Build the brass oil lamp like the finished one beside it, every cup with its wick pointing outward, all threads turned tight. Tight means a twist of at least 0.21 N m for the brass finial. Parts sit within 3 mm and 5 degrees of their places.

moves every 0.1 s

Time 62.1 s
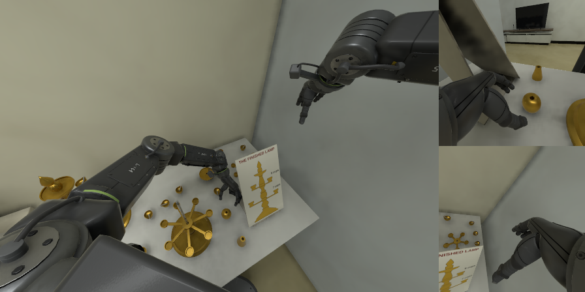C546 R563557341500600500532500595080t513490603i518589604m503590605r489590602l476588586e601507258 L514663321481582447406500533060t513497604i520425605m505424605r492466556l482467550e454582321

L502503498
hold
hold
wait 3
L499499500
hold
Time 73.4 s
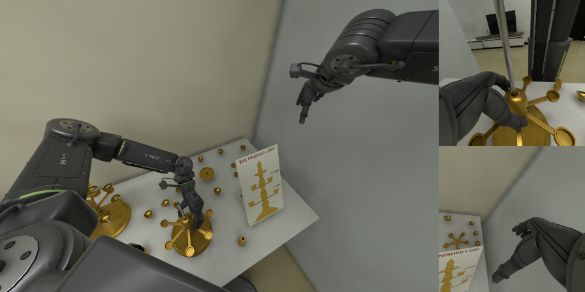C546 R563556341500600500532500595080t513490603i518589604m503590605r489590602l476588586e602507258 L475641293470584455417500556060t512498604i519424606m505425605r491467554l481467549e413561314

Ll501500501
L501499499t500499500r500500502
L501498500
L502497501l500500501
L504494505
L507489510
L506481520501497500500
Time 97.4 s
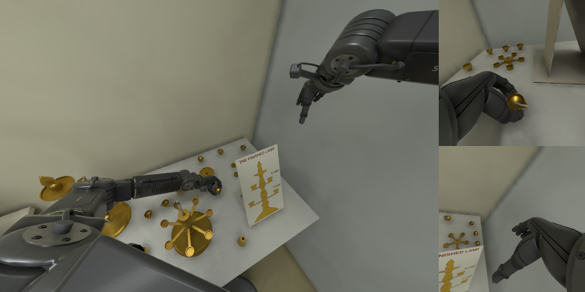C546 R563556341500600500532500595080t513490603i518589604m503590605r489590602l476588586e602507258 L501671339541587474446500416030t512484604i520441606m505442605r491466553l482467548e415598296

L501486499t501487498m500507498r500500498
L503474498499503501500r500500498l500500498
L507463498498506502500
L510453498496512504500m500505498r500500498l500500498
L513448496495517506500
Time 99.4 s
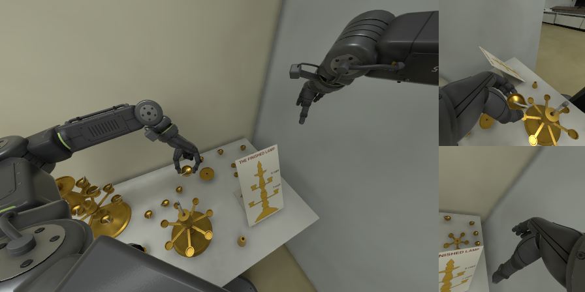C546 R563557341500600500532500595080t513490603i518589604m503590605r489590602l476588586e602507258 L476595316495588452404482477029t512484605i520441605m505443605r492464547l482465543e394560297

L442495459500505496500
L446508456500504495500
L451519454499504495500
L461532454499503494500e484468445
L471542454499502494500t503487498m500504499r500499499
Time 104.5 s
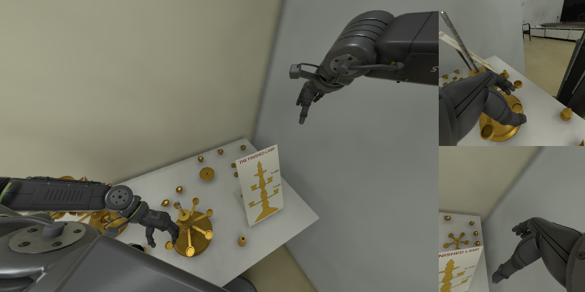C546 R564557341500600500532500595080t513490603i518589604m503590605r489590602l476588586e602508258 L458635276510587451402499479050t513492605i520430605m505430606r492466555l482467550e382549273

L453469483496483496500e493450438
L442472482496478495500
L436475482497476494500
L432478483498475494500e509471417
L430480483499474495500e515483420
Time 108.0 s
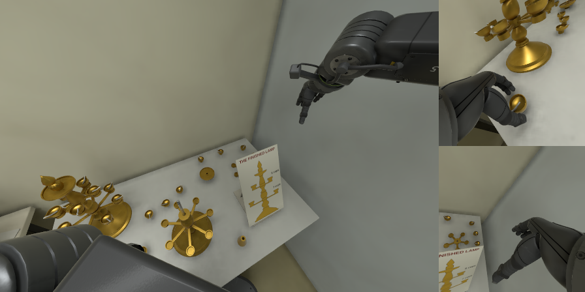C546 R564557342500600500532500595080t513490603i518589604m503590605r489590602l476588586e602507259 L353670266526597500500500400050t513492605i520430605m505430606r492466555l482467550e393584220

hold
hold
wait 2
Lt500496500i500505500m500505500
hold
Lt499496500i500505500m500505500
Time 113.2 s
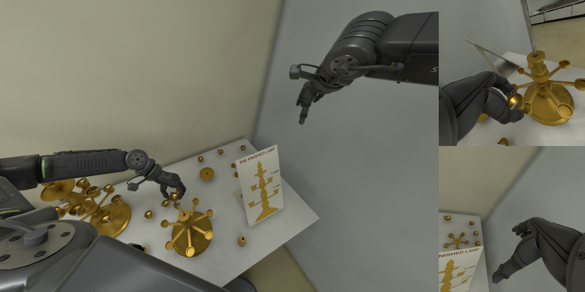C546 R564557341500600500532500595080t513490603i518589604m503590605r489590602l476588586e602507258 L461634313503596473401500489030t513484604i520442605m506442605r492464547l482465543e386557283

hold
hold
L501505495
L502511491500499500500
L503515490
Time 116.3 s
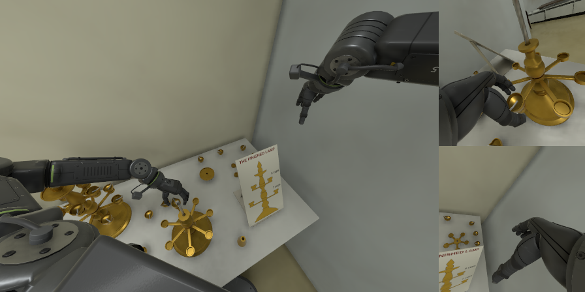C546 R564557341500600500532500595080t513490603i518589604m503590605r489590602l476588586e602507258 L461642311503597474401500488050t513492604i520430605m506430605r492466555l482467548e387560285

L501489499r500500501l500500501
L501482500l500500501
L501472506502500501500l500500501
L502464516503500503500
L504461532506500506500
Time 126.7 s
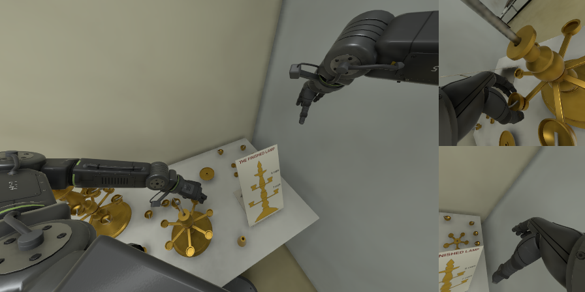C546 R564557341500600500532500595080t513490603i518589604m503590605r489590602l476588586e602507258 L480641314504598520402500521038t511487605i520436606m506437606r491464547l482465543e392565293

Lt501505500r500501503l500502504
Lm500496499r500501506l500501503
Ll501501505
hold
Lr500500502l501501502
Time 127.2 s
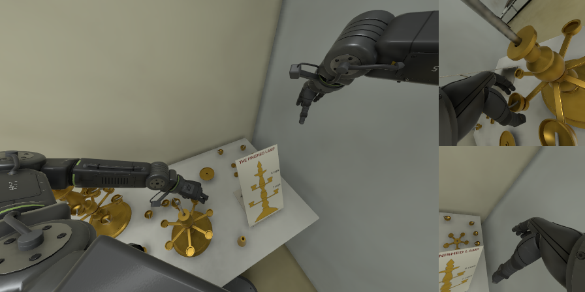C546 R564557341500600500532500595080t513490603i518589604m503590605r489590602l476588586e602507258 L480641314504598520402500521050t512492605i520429606m506429605r491466554l482467549e392565293

Ll500500501
Ll500500501
L500498499l500500501
L500496499
L500490499
L500483499
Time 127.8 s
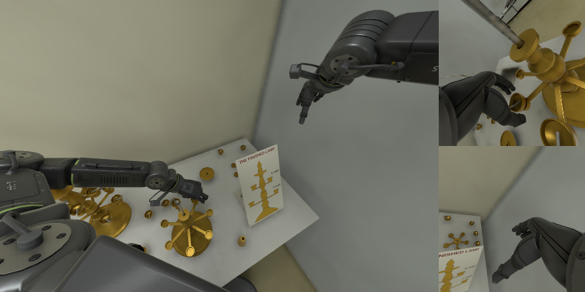C546 R564557341500600500532500595080t513490603i518589604m503590605r489590602l476588586e602507258 L480640314504598520402500521050t512492605i520429606m506429605r491466555l482467550e392565292

L501472504498500501500
L502463510496499501500
L502454519492498502500
L502447526488497502500
L501441529487497502500
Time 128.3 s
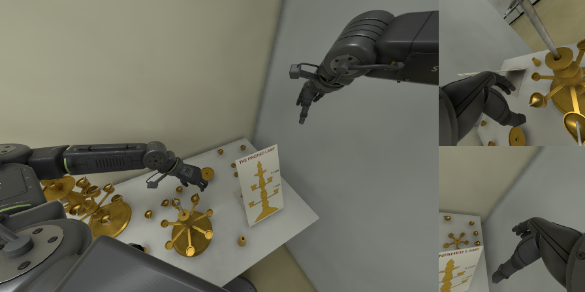C546 R564557341500600500532500595080t513490603i518589604m503590605r489590602l476588586e602507258 L480623321501599511402499519050t512492605i520429606m506429605r491466555l482467550e392561293

L500439528488497501500
L499444525491497501500
L498452521494497501500
L498468513496498500500
L499482507
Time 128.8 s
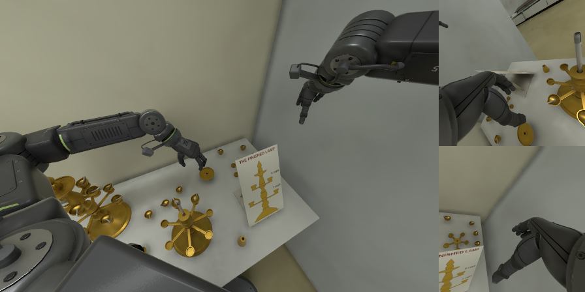C546 R563557341500600500532500595080t513490603i518589604m503590605r489590602l476588586e602507258 L479604329500600500401500515050t512492605i520429606m506429605r491466555l482467550e394557296

hold
hold
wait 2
B500500502
B500498506
B500496513
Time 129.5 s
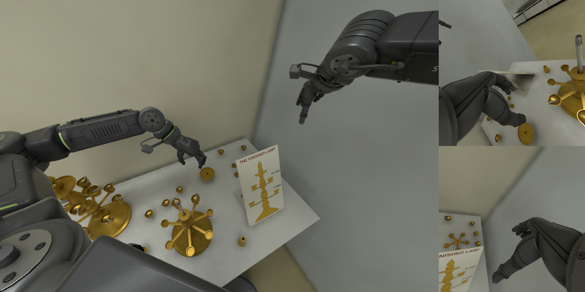C546 R564557341500600500532500595080t513490603i518589604m503590605r489590602l476588586e602507258 L479603330500600500401500515050t512492605i520429606m506429605r491466555l482467550e394557296

B500494521
B499493529
B499491535
B500488542
B500486548
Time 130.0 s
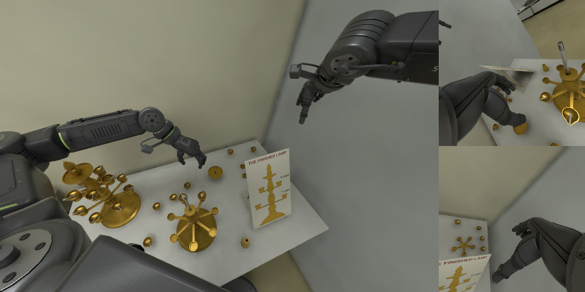C546 R564556341500600500532500595080t513490603i518589604m503590605r489590602l476588586e602507258 L479603330500600500401500515050t512492605i520429606m506429605r491466555l482467550e394557297

B499485555
B499484560
B500483565
B500482569
B500480574
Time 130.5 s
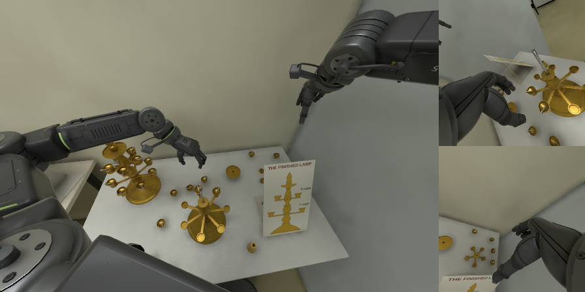C546 R564557341500600500532500595080t513490603i518589604m503590605r489590602l476588586e602507258 L479603330500600500401500515050t512492605i520429606m506429605r491466555l482467550e394557297

B500479578
B500478581
B500478582
B500477584
B500477586
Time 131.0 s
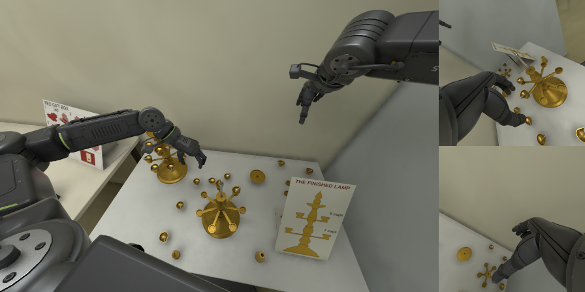C546 R564557341500600500532500595080t513490603i518589604m503590605r489590602l476588586e602507258 L479603330500600500401500515050t512492605i520429606m506429605r491466555l482467550e394557297

B500477586
B500477586
B500477585
B500477584
B499478581
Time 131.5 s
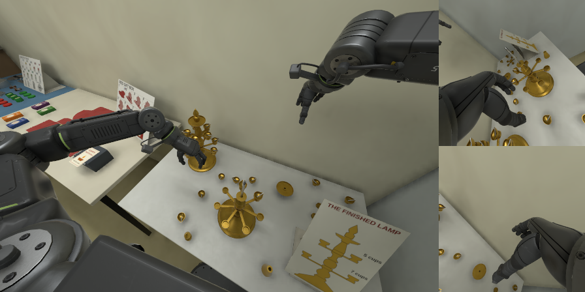C546 R564557341500600500532500595080t513490603i518589604m503590605r489590602l476588586e602507258 L479604330500600500401500515050t512492605i520429606m506429605r491466555l482467550e394557297

B499479579
B500480576
B500481572
B500482567
B500483562
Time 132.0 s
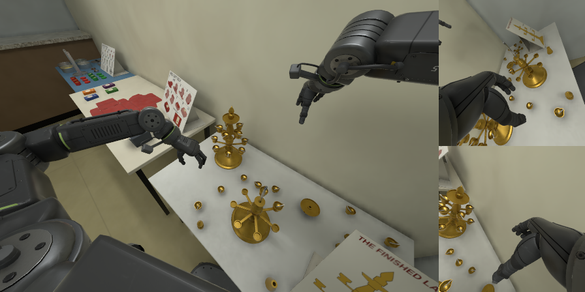C546 R564557341500600500532500595080t513490603i518589604m503590605r489590602l476588586e602507258 L479604330500600500401500515050t512492605i520429606m506429605r491466555l482467550e394557297

B500484557
B499486551
B499488545
B499490539
B500491532
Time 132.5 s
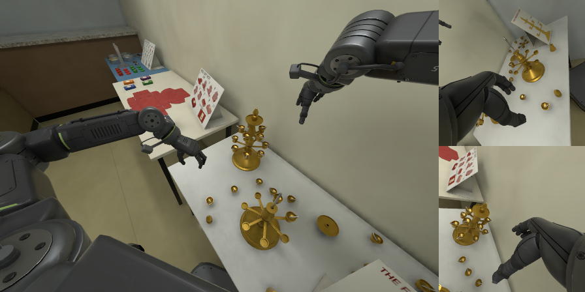C546 R563557341500600500532500595080t513490603i518589604m503590605r489590602l476588586e602507258 L479603330500600500401500515050t512492605i520429606m506429605r491466555l482467550e394557297

L500500499 B500493524
B500495517
B500498510
hold
hold
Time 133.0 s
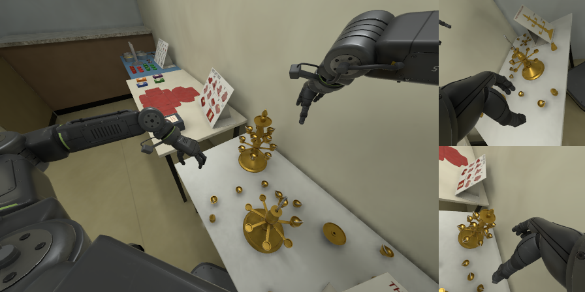C546 R563557341500600500532500595080t513490603i518589604m503590605r489590602l476588586e602507258 L479604330500600500401500515050t512492605i520429606m506429605r491466555l482467550e394557297

hold
hold
hold
L509511503500502501500
L517523508500503502500
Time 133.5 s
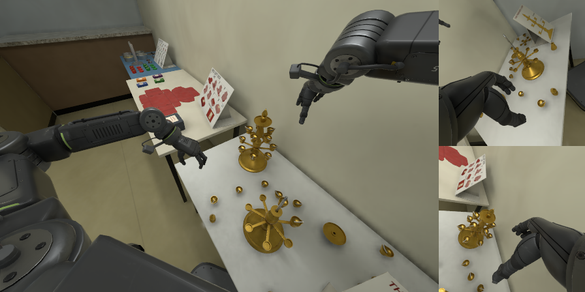C546 R564557341500600500532500595080t513490603i518589604m503590605r489590602l476588586e602507258 L480605331500600500401500516050t512492605i520429606m506429605r491466555l482467550e394557297

L524540509501505502500
L526551506501506503500
L524560501501507502500
L522563497501508502500
L519565494501508501500e526528515
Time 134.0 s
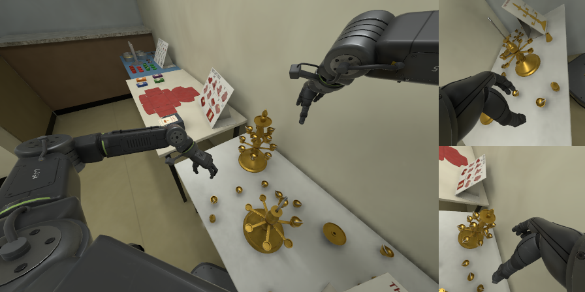C546 R563557341500600500532500595080t513490603i518589604m503590605r489590602l476588586e602507258 L489627332497600500403497525050t512492605i520429606m506429605r491466555l482467550e404566306

L518565492501509500500e526528513
L517566491501509499500
L517565491500509498500
L515559493500508498500
L514550495500507497500
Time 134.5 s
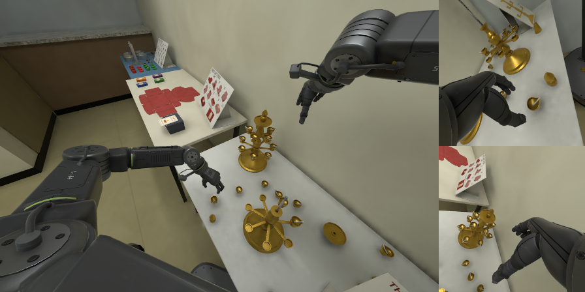C546 R563556341500600500532500595080t513490603i518589604m503590605r489590602l476588586e602507258 L496652330498600500407499537050t512492605i520429606m506429605r491466555l482467550e414578310

L509533497501505498500
hold
L502506499
hold
L500500499500500500500
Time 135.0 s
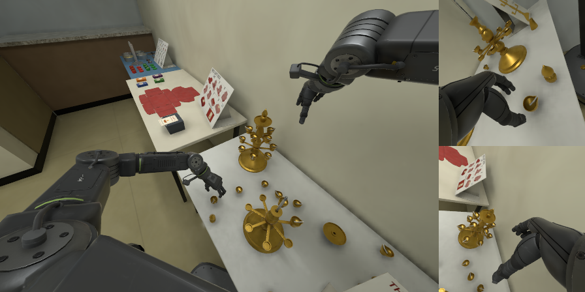C546 R563556341500600500532500595080t513490603i518589604m503590605r489590602l476588586e602507258 L498659330500600500408500540050t512492605i520429606m506429605r491466555l482467550e419583310

hold
hold
L500512494
L500525490
L500534489
L500534492e511515497
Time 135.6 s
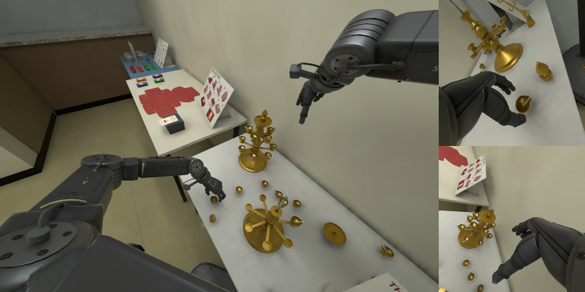C546 R563556341500600500532500595080t513490603i518589604m503590605r489590602l476588586e602507258 L498666327500600500408500540050t512492605i520429606m506429605r491466555l482467550e420586309

L500524495
hold
hold
hold
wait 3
L500499500
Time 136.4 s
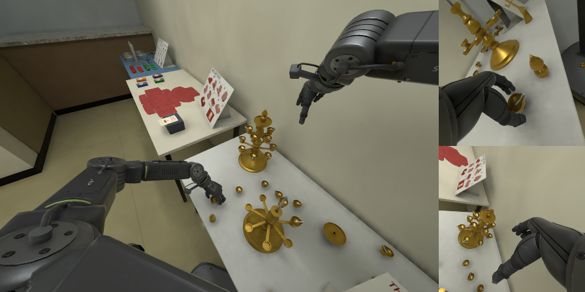C546 R563557341500600500532500595080t513490603i518589604m503590605r489590602l476588586e602507258 L498671327500600500408500540050t512492605i520429606m506429605r491466555l482467550e422589308

L500499501
hold
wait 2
Lt500498500i500502500m500503500
Lt500495500i500505500m500505500
hold
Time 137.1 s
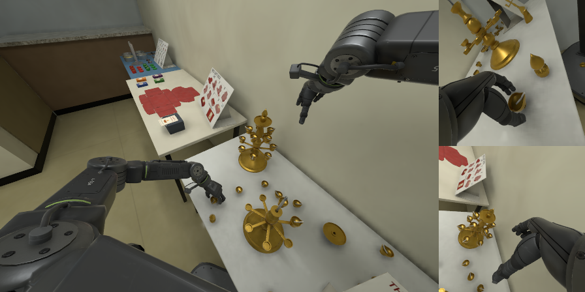C546 R563557341500600500532500595080t513490603i518589604m503590605r489590602l476588586e602507258 L498671327500600500408500540046t512491605i520431606m506432605r491466555l482467550e422589308

Lt500496500i500505500m500505500
Lt500496500i500505500m500505500
Lt500496500i500506500m500505500
Lt500496500i500506500m500505500
Lt500496500i500506500m500505500
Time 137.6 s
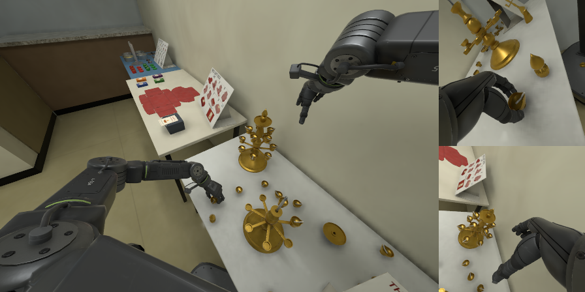C546 R563557341500600500532500595080t513490603i518589604m503590605r489590602l476588586e602507258 L498671327500600500408500540033t512485605i520439606m506439605r491466555l482467550e422589308

Lt500501500i500501500m500505500
Lt500499500i499502500m499500500
Lt501493499i499504499m500501499
Lt501487498i499506499m500502499r500500497l500500498
L500499499t501489498m500503499l501500498
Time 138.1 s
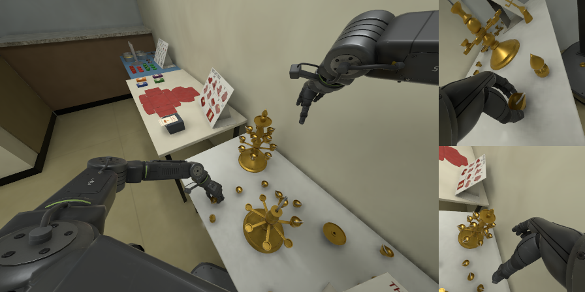C546 R563557341500600500532500595080t513490603i518589604m503590605r489590602l476588586e602507258 L498671327500600500408500540031t512484605i520441606m505441605r491466555l482467550e422589308

L500494499m500504499
L500486498i500507499r500500498l501500498
L503474493r500500498
L507463486i499507498r500500498l500500498
L513456474
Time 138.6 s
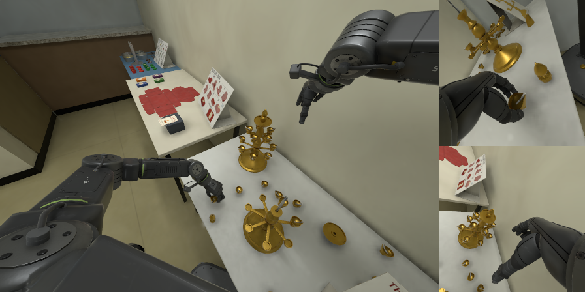C546 R563557341500600500532500595080t513490603i518589604m503590605r489590602l476588586e602507258 L499665326500600501408500540030t512484604i521441606m506442605r492466551l482467546e419586309

L519452463t501489498m499504499r500500498l500500498
L524453455t501487498m499505499r500500498
L527454450499500499500t501486497i499508498r500499498l500499498
L530456449r500499498e508491509
L533458448m500505498
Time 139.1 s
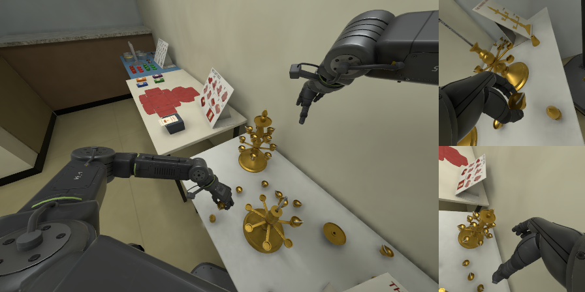C546 R563557341500600500532500595080t513490603i518589604m503590605r489590602l476588586e602507258 L508646309500600501408500540030t512484604i520441605m505442605r492466549l482466544e417580311

L537461449r500499499l500499499
L540464449499499500500
L545468451
L549473453499498500500
L555481457500498500500
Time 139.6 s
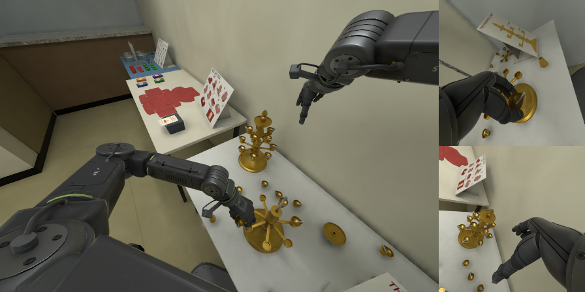C546 R563557341500600500532500595080t513490603i518589604m503590605r489590602l476588586e602507258 L524632289500600500408500539029t512484604i520441605m505442605r492465548l482465543e431583316

L558490461500497500500t501491499i500506499m500503499r500499499
L555502470t501490499
L546511479501498499500t501488498i499507499m500504499
L530512488t502487498
L515508494501499499500t502486497i499508498m500505498
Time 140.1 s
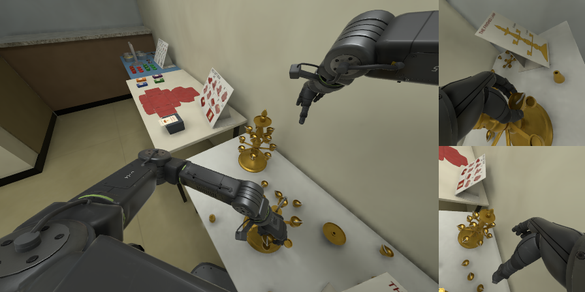C546 R563557341500600500532500595080t513490603i518589604m503590605r489590602l476588586e601507258 L544633278499600501407499536030t512484605i520441606m505442605r492464547l482465543e454590316

hold
Lt501489498i499507498m500504499
Lt501491498m500503499
Li499506499
hold
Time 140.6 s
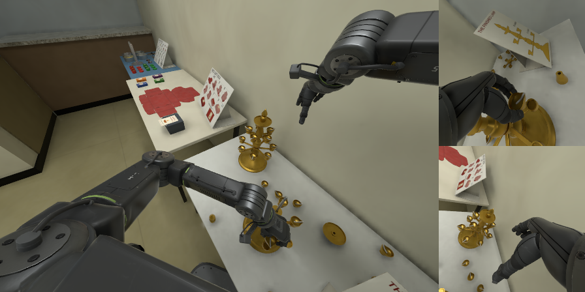C546 R563557341500600500532500595080t513490603i518589604m503590605r489590602l476588586e601507258 L545634278500600501407500535030t512484604i520441605m505442605r492464547l482465543e456591316

hold
hold
L499500499
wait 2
L497505495502500499500
L496510491503500498500
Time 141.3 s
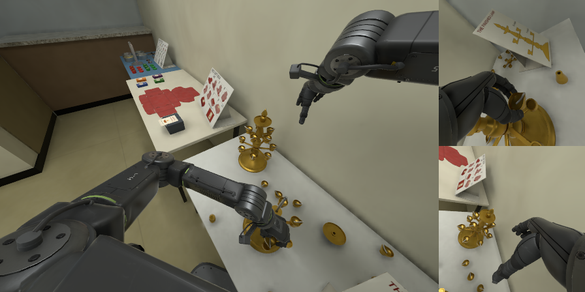C546 R563557341500600500532500595080t513490603i518589604m503590605r489590602l476588586e601507258 L545635277500600502407500535030t512484604i520441606m505442605r492464547l482465543e456591316

L495514490503500498500
L496514492
L497512495
L499510498501500500500
L499508499
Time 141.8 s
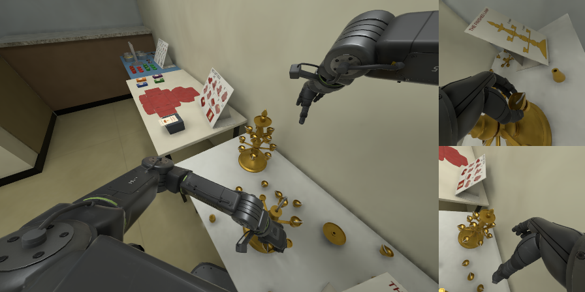C546 R563557341500600500532500595080t513490603i518589604m503590605r489590602l476588586e601507258 L544640275502600504407500535030t512484604i520441606m505442605r492464547l482465543e454595313

L500507499
hold
hold
L499501499
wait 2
Lt500495500i500503500m500502500
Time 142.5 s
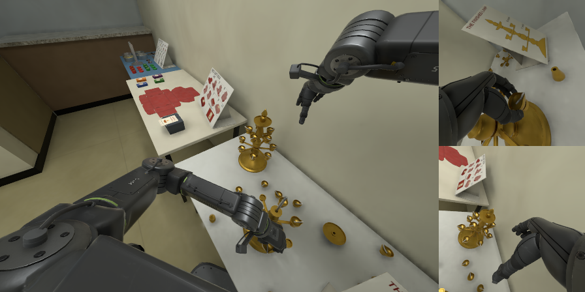C546 R563557341500600500532500595080t513490603i518589604m503590605r489590602l476588586e601507258 L544641275502600504407500535030t512484604i520441606m505442605r492464547l482465543e454596313

Lt500501500i500501500m500501500
Li500499500m500499500
Lt500501500i500498500m500498500
Lt500501500i500497500m500497500
Lt500503500i500497500m500497500
Lt501508500i500490499m500490500r500501503l500500502
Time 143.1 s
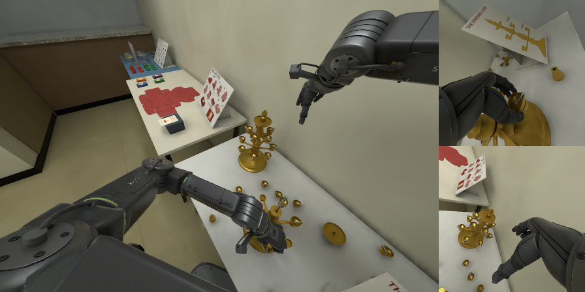C546 R563557341500600500532500595080t513490603i518589604m503590605r489590602l476588586e601507258 L544641275502600504407500535037t512488604i521437606m505439605r492464547l482465543e454596313

Lt501506500l500501503
Lt501503500m500493500r500502506l500502505
Li499498500m500497500
Lr500500503l500500502
Lr500500502l501500501
Lr500500502l501500501
hold
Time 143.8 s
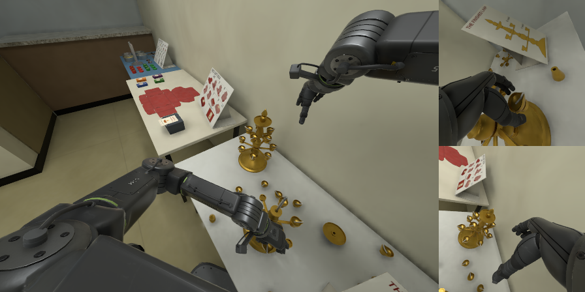C546 R563557341500600500532500595080t513490603i518589604m503590605r489590602l476588586e601507258 L544641275502600504407500535050t513492604i520429605m505430605r492466554l482467549e454596313

L499498500l500500501
L499497500r500500501l500500501
L499493499
L500487499
L498478498e502488508
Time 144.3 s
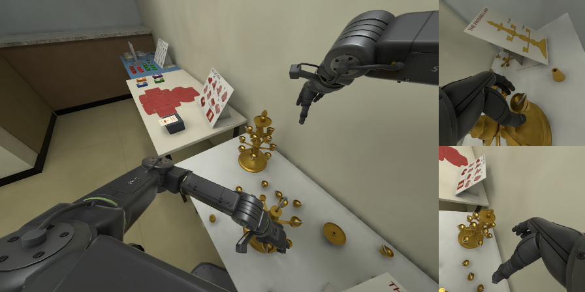C546 R563557341500600500532500595080t513490603i518589604m503590605r489590602l476588586e601507258 L544639275502600504407500536050t513492604i520429605m505430605r492466556l482467550e454595313

L493469495
L486465491
L478468486
L477477486
L483487490
